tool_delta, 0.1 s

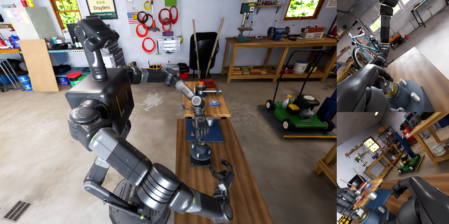R 212 655 465, -27 17 95, 96 0 28, 55, tips 15 12 125, 23 82 126, 7 82 125, -10 40 66, -21 40 59. L 147 647 633, 0 95 -31, -1 31 95, 40, tips 15 -11 124, 16 -88 125, 7 -43 74, -10 -40 66, -22 -39 59. Base. Camera 776, -3 57 82, 100 4 0

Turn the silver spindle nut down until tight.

R500500501500500500499t500500500i500500500m500500500r500500500l500500500 L496514493500500500496t500500500i499509500m500500499r500500499l500500499 B500500500
